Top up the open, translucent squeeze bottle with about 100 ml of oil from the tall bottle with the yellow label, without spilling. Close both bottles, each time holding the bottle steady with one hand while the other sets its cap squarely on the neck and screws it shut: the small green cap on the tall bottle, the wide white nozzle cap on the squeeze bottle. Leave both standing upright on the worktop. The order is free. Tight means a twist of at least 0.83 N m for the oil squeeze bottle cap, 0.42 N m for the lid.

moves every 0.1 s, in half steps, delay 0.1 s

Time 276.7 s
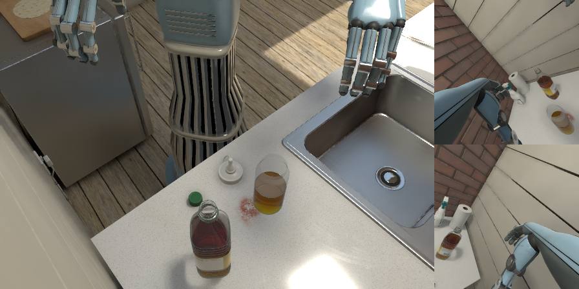C552 R452591385500600500478500402108t516523626i525655627m507655627r489656622l472656603e397575452 L558611385500600500522500597108t516477626i525345627m507345627r489344622l472344603e596622460

hold
R500506500 L498504501
R500518500e498508505 L500518500e501516502
R498534501e496522506 L500536500e502532499
R497546499e495534504 L500546500e500546500
R499554498e494538500 L497552499e500550500
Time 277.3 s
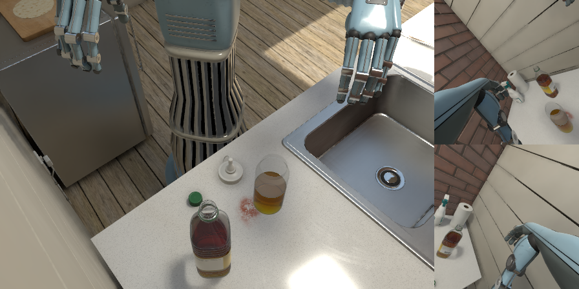C552 R452597385500600500478500402108t516523626i525655627m507655627r489656622l472656603e396578452 L558617385500600500522500597108t516477626i525345627m507345627r489344622l472344603e596626460

R500548500e495536498 L498548501e499546498
R501534502e497532499 L501536502e499538496
R499534503e497532499 L501534502e500536496
R499534503e497534499 L499534503e500536496
R499522503e502528499 L498524501e500526496
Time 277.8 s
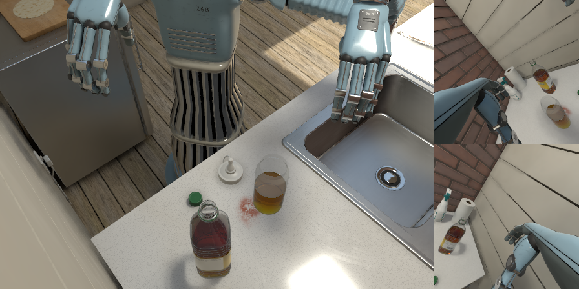C552 R452609384500600500478500403108t516523626i525655627m507655627r489656622l472656603e395588452 L558629385500600500522500597108t516477626i525345627m507345627r489344622l472344603e596639460

Re503512501 L501506502e499510496
hold
L499498503
hold
hold
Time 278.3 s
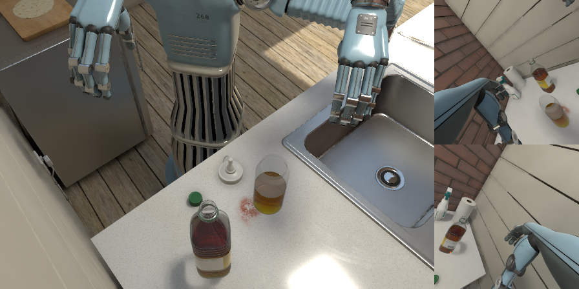C552 R452611385500600500478500402108t516523626i525655627m507655627r489656622l472656603e395591452 L558630385500600500522500597108t516477626i525345627m507345627r489344622l472344603e596642459

hold
Lr500503501
Lr499527504l501512509
Li501500500r500571489l505551516
Lr501581463l508585493
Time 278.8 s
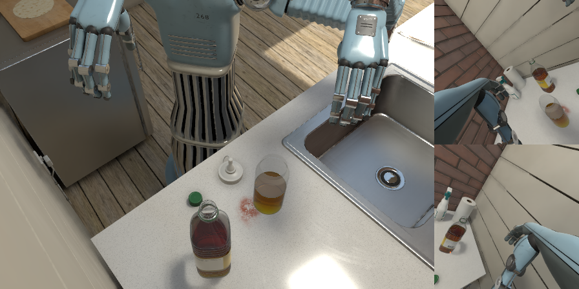C552 R452611385500600500478500402108t516523626i525655627m507655627r489656622l472656603e395591452 L558631385500600500522500597108t516477626i525345627m507345627r488362626l473352609e596642459

Lr502559448l507578455
Lr501524463l503541446
Lr501505487
Lr501501497l501500492
Lr501501497l501500497
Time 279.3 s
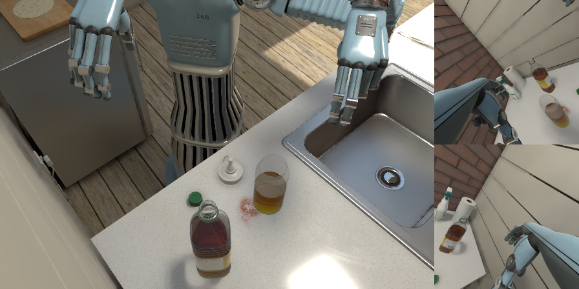C552 R452611385500600500478500402108t516523626i525655627m507655627r489656622l472656603e395591452 L558631385500600500522500597108t516477627i526345627m507345627r490436576l479439566e596642459

Lr500501497l501500498
L494500500t500493501i500512500m500512500r500500497l500500497
L485502500500502500500t500488500
L469506497500506500500i500512500m500512500r500500499
L451510496501508502500t500490500i500512500m500512500l501500500
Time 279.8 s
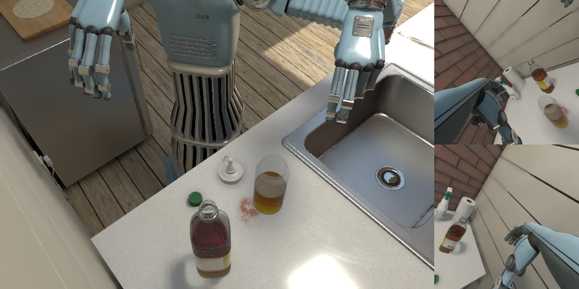C552 R452611385500600500478500402108t516523626i525655627m507655627r489656622l472656603e395591452 L555631385500600500523500597096t516468627i526356627m506356627r491437572l479440563e596642459

L431514493501512502500t500491501i500512500m500512500
L413518491501516504500i500511500m500511500
L403520489501516504500i500505500m500505500
L399522488501516504500t500495498i500503500m500503500
L397522489501518504500t500494500
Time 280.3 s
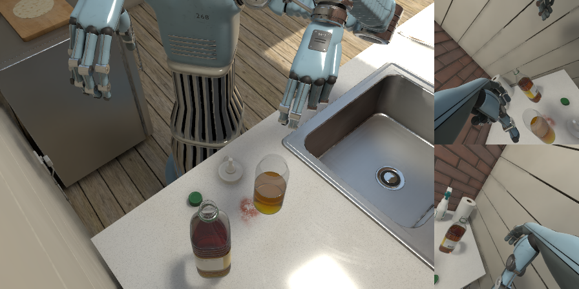C552 R452611385500600500478500403108t516523626i525655627m507655627r489656622l472656603e395591452 L533636382499600502536498593071t516458628i526371627m506370627r491437572l479439563e594638453

L395522490500518504500t500496500e465508443
L399526488500516506500t500495500
L408536489500514504500t500499500i500501500m500501500r500500499
L420550488499510503500t500496500i500504500m500504500r500500497l501500498
L432564490499508503500t500498500i500501500m500501500r500500499l501500500
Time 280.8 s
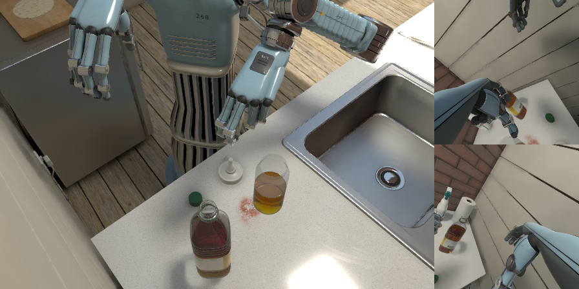C552 R452611385500600500478500403108t516523626i525655627m507655627r489656622l472656603e395591452 L506645379497600504549498587064t516452628i526372627m506372627r491437572l480439563e584639439

L442580490498504501500i500499500
L453592489497500499500r499500501l500500501
L460598490
L460600490497498499500
L460600490497498497500
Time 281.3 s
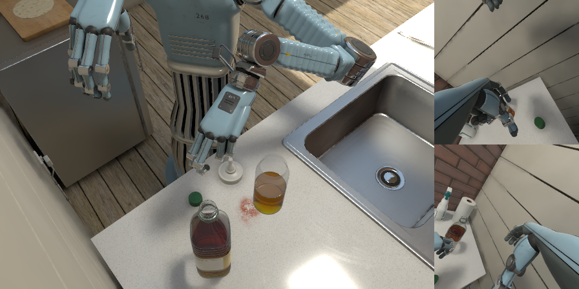C552 R452611385500600500478500402108t516523626i525655627m507655627r489656622l472656603e395591452 L492669376498600503551499586061t516450628i526372627m506372627r490437572l479440563e577652434

L461598489497498497500
L467588492
L472574494497500499500
L479556495
L486536497497498499500
